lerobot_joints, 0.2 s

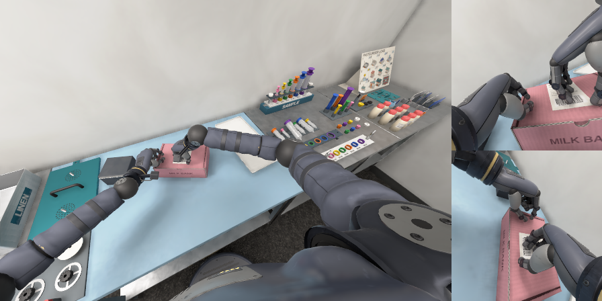R joints 58 20 -72 86 47 -59 21, 574 19 954, 0 -1 -100, 74 67 -1, 26, tips 15 27 124, 21 67 125, 4 70 126, -12 67 122, -28 69 109. L joints 40 42 -68 94 -23 -25 104, 628 114 952, 48 -45 -76, -84 4 -55, 0, tips 18 -39 122, 15 -61 126, 6 -44 74, -10 -40 66, -22 -39 60. Torso joints 801. Base. Head -19 50. Camera 119 -25 1509, 61 -21 -76, -33 -94 0
{"right_j1.pos": 58.0, "right_j2.pos": 20.2, "right_j3.pos": -71.8, "right_j4.pos": 86.5, "right_j5.pos": 46.9, "right_j6.pos": -59.0, "right_j7.pos": 21.3, "right_grip.pos": 28, "right_thumb_x.pos": 15.2, "right_thumb_y.pos": 26.8, "right_thumb_z.pos": 124.4, "right_index_x.pos": 20.8, "right_index_y.pos": 66.8, "right_index_z.pos": 125.1, "right_middle_x.pos": 4.5, "right_middle_y.pos": 69.8, "right_middle_z.pos": 125.8, "right_ring_x.pos": -12.3, "right_ring_y.pos": 67.1, "right_ring_z.pos": 121.6, "right_little_x.pos": -27.7, "right_little_y.pos": 69.4, "right_little_z.pos": 109.4, "left_j1.pos": 40.4, "left_j2.pos": 42.0, "left_j3.pos": -68.4, "left_j4.pos": 93.6, "left_j5.pos": -22.6, "left_j6.pos": -24.9, "left_j7.pos": 104.2, "left_grip.pos": 0, "left_thumb_x.pos": 17.5, "left_thumb_y.pos": -39.5, "left_thumb_z.pos": 122.1, "left_index_x.pos": 15.3, "left_index_y.pos": -61.5, "left_index_z.pos": 125.6, "left_middle_x.pos": 6.1, "left_middle_y.pos": -43.9, "left_middle_z.pos": 73.7, "left_ring_x.pos": -10.1, "left_ring_y.pos": -40.3, "left_ring_z.pos": 66.1, "left_little_x.pos": -21.7, "left_little_y.pos": -38.8, "left_little_z.pos": 59.6, "t1.pos": 800.9, "forward.pos": 0.0, "left.pos": 0.0, "turn_left.pos": 0.0, "pan.pos": -19.2, "tilt.pos": 49.6}

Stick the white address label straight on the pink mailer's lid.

{"right_j1.pos": 57.7, "right_j2.pos": 22.2, "right_j3.pos": -71.5, "right_j4.pos": 85.9, "right_j5.pos": 49.2, "right_j6.pos": -58.5, "right_j7.pos": 18.8, "right_grip.pos": 27, "right_thumb_x.pos": 15.4, "right_thumb_y.pos": 26.6, "right_thumb_z.pos": 124.4, "right_index_x.pos": 20.8, "right_index_y.pos": 67.1, "right_index_z.pos": 125.1, "right_middle_x.pos": 4.5, "right_middle_y.pos": 66.8, "right_middle_z.pos": 125.8, "right_ring_x.pos": -12.3, "right_ring_y.pos": 67.1, "right_ring_z.pos": 121.7, "right_little_x.pos": -27.6, "right_little_y.pos": 69.3, "right_little_z.pos": 109.3, "left_j1.pos": 39.9, "left_j2.pos": 41.0, "left_j3.pos": -68.4, "left_j4.pos": 91.7, "left_j5.pos": -23.1, "left_j6.pos": -24.2, "left_j7.pos": 104.4, "left_grip.pos": 25, "left_thumb_x.pos": 8.5, "left_thumb_y.pos": -13.5, "left_thumb_z.pos": 126.1, "left_index_x.pos": 15.1, "left_index_y.pos": -61.5, "left_index_z.pos": 125.6, "left_middle_x.pos": 6.2, "left_middle_y.pos": -43.9, "left_middle_z.pos": 73.5, "left_ring_x.pos": -10.2, "left_ring_y.pos": -40.3, "left_ring_z.pos": 66.2, "left_little_x.pos": -21.4, "left_little_y.pos": -38.7, "left_little_z.pos": 59.6, "t1.pos": 800.1, "forward.pos": 0.0, "left.pos": 0.0, "turn_left.pos": 0.0, "pan.pos": -19.1, "tilt.pos": 49.6}
